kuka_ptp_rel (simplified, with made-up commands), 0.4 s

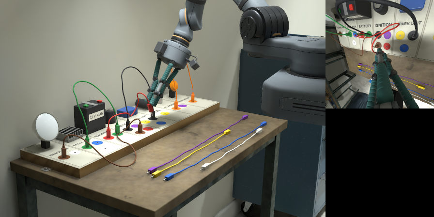R joints 9 21 44 114 43 46 -125, 577 -60 124, 22 48 -85, 58 -76 -28, 12. Torso joints 877. Base. Camera -179 1340 585, 44 -85 -29, -89 -46 1

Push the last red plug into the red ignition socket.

PTP_REL {A1 -0.55, A2 0.54, A3 2.59, A4 -0.97, A5 2.23, A6 -0.96, A7 -2.44}
GRIP(0.5)
